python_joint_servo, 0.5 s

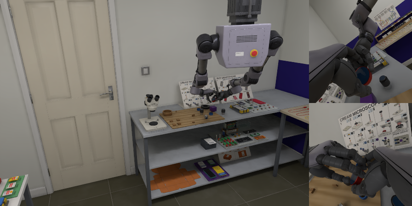R joints 26 -7 48 56 -55 -13, 549 -5 936, -24 79 -56, 97 20 -13, 28, tips 15 18 124, 23 76 126, 5 45 63, -12 43 56, -28 40 51. L joints 28 -4 47 72 -68 -97, 542 9 946, 14 -55 -82, -25 78 -57, 64, tips 15 -7 124, 24 -86 125, 5 -86 125, -11 -40 66, -27 -38 59. Torso joints 762. Base. Camera -1488 572 1639, 94 0 -33, -2 -100 -5
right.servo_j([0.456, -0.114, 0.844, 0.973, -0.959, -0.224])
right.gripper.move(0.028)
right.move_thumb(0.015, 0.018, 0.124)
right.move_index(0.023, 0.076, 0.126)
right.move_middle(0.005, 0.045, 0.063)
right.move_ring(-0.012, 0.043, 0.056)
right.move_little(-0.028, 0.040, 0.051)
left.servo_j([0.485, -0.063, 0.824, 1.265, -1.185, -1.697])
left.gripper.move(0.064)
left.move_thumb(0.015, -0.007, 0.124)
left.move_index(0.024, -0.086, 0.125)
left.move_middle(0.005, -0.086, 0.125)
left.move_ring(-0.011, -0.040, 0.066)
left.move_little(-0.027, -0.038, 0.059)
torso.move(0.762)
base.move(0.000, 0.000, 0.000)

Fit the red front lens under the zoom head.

right.gripper.move(0.012)
right.move_thumb(0.018, 0.036, 0.121)
right.move_index(0.022, 0.059, 0.122)
right.move_little(-0.027, 0.040, 0.051)
left.servo_j([0.392, -0.039, 1.072, 1.229, -1.251, -1.546])
left.move_middle(0.005, -0.087, 0.125)
left.move_ring(-0.012, -0.041, 0.065)
